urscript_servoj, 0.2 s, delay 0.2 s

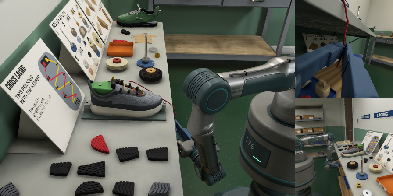R joints -5 81 118 -92 105 28, 407 -207 759, 20 -95 23, -96 -24 -16, 4. Torso joints 118. Base. Camera 849 650 1502, -29 -79 -54, -94 34 2
servoj([-0.0869, 1.4100, 2.0546, -1.6115, 1.8343, 0.4959])
rq_move(244)
set_torso([0.118])
set_base([0.000, 0.000, 0.0000])

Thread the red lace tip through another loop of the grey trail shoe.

servoj([-0.1040, 1.4002, 2.0808, -1.5908, 1.8294, 0.5132])
rq_move(247)
